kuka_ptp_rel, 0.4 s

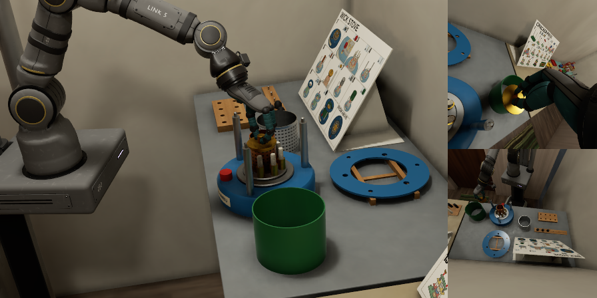R joints -8 19 -12 100 -32 35 59, 556 -69 220, 1 -1 -100, 78 -63 1, 8, tips 13 29 105, 20 49 105, 5 50 105. Torso joints 567. Base. Camera 679 -1088 734, -17 87 -46, 98 14 -10

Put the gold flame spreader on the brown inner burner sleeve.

PTP_REL {A1 -4.52, A2 -2.77, A3 3.91, A4 3.41, A5 -0.73, A6 -1.80, A7 -1.84}
GRIP(0.0)
SET_thumb({thumb_x -0.1, thumb_y -1.0, thumb_z 0.5})
